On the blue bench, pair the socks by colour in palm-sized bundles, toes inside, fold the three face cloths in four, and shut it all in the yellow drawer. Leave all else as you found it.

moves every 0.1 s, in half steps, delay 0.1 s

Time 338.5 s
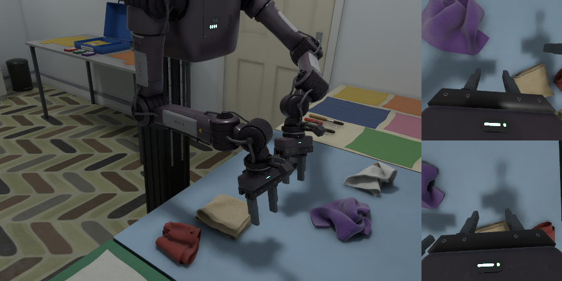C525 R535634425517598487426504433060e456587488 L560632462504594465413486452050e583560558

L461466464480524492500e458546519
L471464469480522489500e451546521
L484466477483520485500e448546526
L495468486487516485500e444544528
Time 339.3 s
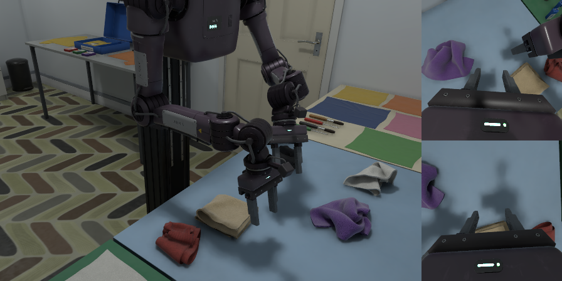C525 R535634425517598487426504433060e456587488 L555620454509584447402498481050e560579569

L542504551510506483500e438524537
L543512563514506485500e437518536
L543520573518506488500e439514535
L539528585523506491500e441510533
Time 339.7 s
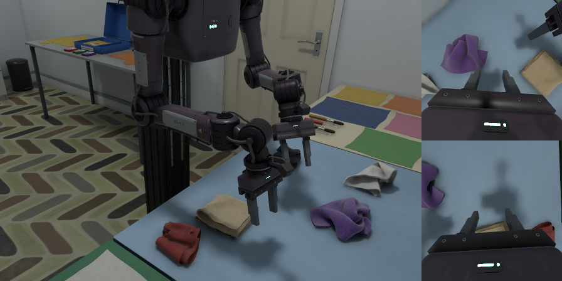C525 R535634425517598487426504433060e456587488 L565622466516588454401510486050e545585577

L533530591525506495500e444506531
L527530596524506496500e447502532
L521530597525508497500e451498531
L514528595524508500500e456496525
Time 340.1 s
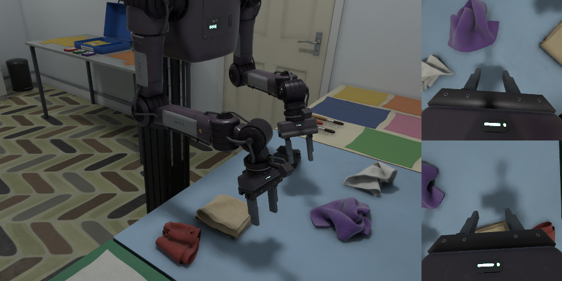C525 R535635425516598487426504433060e456587488 L572629487517594470401515494050e531586585

L508526589522508504500e461494522
L503524583521506505500e466494521
L501518572518506505500
L497514563515506504500
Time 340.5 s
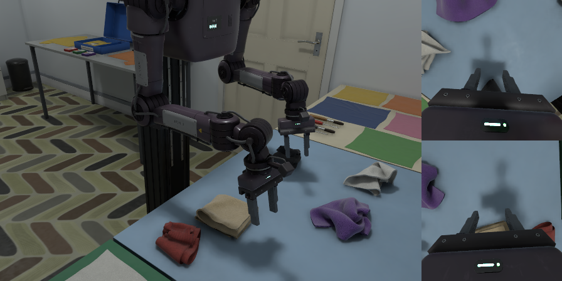C525 R535635425516598487426504433060e456587488 L573634506512598485401512501050e521585591

L496510551512504504500
L497508538509504503500
L498504526
L499502513503500501500
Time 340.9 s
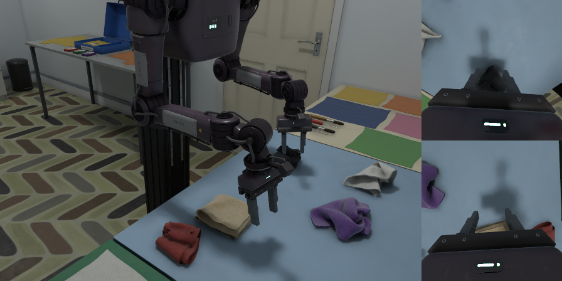C525 R535634425516598487426504433060e456587488 L573637516509599493401509506050e516584594

L498500504
hold
hold
R541492513500496500506 L497502499501500502503
R582484528498494501513 L496506501502500503500
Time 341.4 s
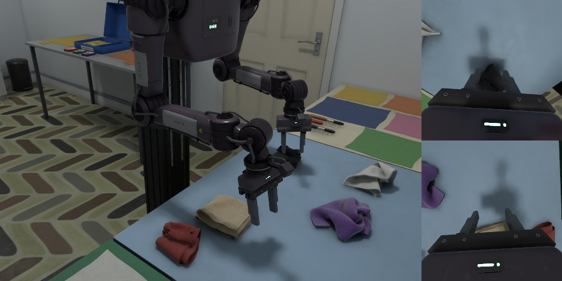C525 R535635425516598487426504433060e456587488 L573637517508599494401509506050e516584594

R591482530498494501500 L497510499502500503500
R584486527498492501519 L497512499502500503505
R577486527498492501500 L496512501502500503500
R569486526500492500509 L494514502502500503500
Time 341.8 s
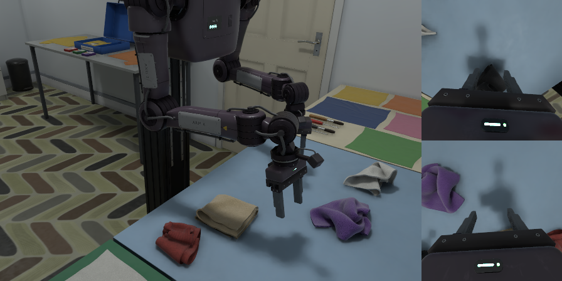C525 R554632431516598487430502429077e465587479 L573639517506600496400506506055e516584592

R561486521500492500500 L497516502502500503500
R552488520497492499507 L498516501502500503504
R543492517497492499500 L497518502502500503500
R532492512500494500506 L497520502502500503500
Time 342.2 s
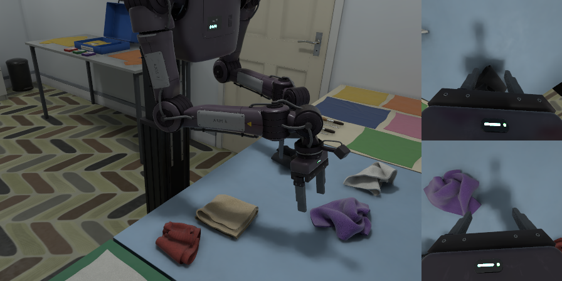C525 R568629436516598487434501425093e475585474 L572643517503600498400503506059e516585591

R522492507500494500500 L497522502502500503500
R513496505500492500500 L497522502502500503500
R505498504 L497524502
L498528501
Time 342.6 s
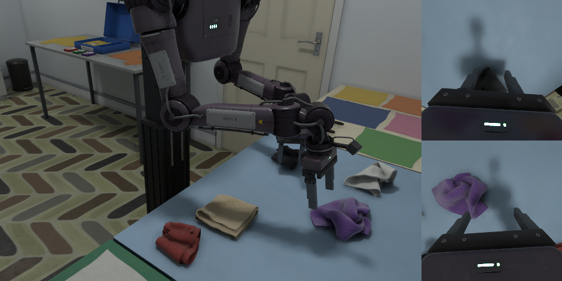C525 R574628438516598487438500421099e479583473 L572648517500600500400500506059e517585589

R498498501 L499532503
L499532506
L498518504
L498504501
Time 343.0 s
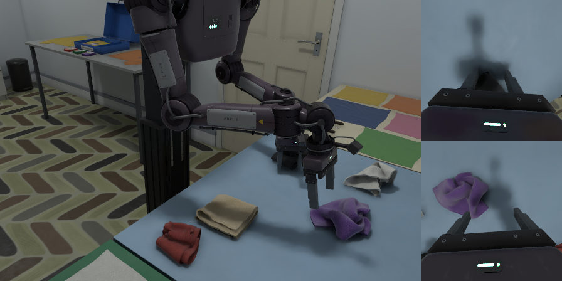C525 R574628438516598488439500421099e480583473 L572655518500600500400500506059e519585590

hold
hold
L500498524
L502500549
L502500559
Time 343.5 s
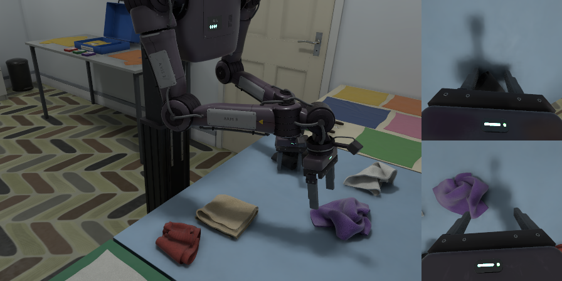C525 R574628438517598488439500421099e480583473 L572656520500600500400500506059e518585591

L501498558
L502498557
L504500555
L504500555
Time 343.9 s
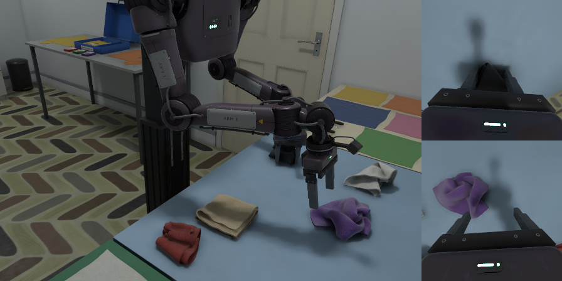C525 R574628438516598488439500421099e480583473 L573656533500600499400500506059e510582595

L501500555
L501500555
L504498555
L504498555e468490488
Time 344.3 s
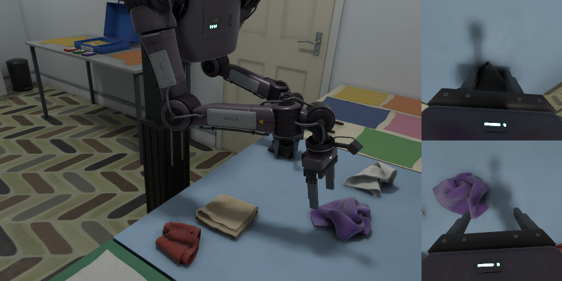C525 R574628438516598488439500421099e480583473 L573656545500600499400500506059e503580597

L501500555
L501500555
L502500557
L502500557
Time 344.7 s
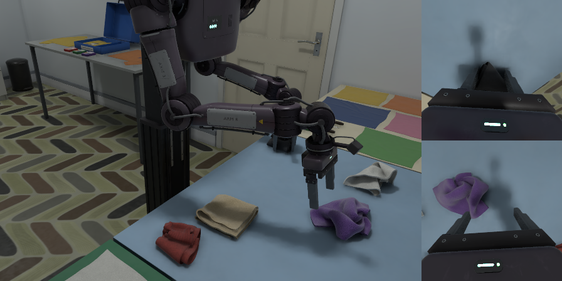C525 R574628438517598488439500421099e480583473 L574656557500600499400500506059e496577594

L502500552
L500498532
L500498510
hold
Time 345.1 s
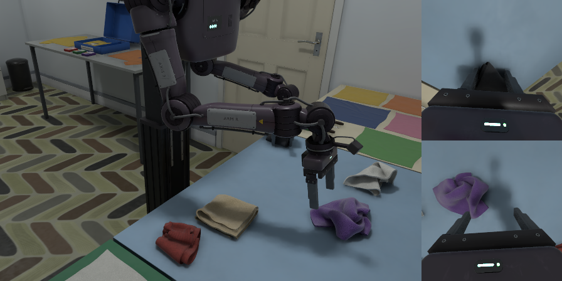C525 R574628438516598488439500421099e480583473 L575656568500600499400500506059e493577590

hold
hold
hold
L499494491
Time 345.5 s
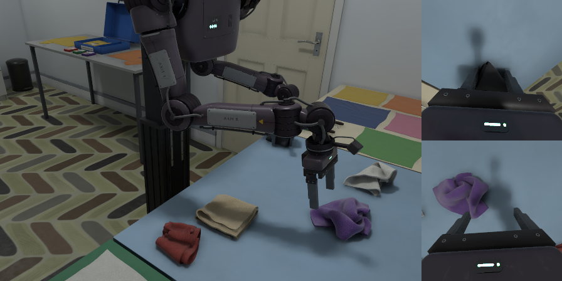C525 R574628438516598488439500421099e480583473 L575656568500600500400500506059e493577590

L498486479
L501474473497494495500
L503464466495486489500
L509454460493484486500
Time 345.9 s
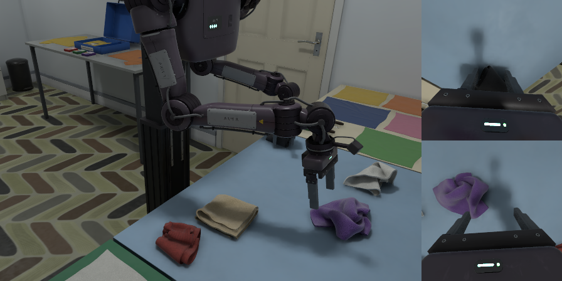C525 R574628438516598488439500421099e480583473 L575652563503600498400503503059e492576590

L514448457493484486500
L518450452494484487500
L520458448492484488505
L522470446493486493500
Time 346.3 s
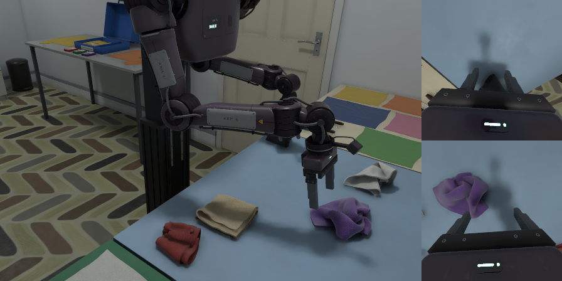C525 R574628438516598488439500421099e480583473 L579641552513599494401513490059e492575596

L522478446496490498509
L522480444496492501500
L523482441496492501505
L524484440496492501500
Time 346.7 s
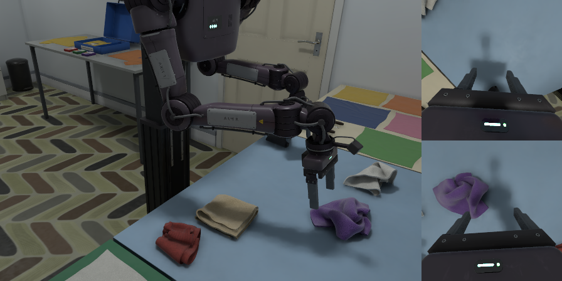C525 R574628438516598488439500421099e480583473 L585636540516598491403514481072e500579596

L527484440496492501504
L528484438496492501500
L530484434496492501504
L533486431494492499500
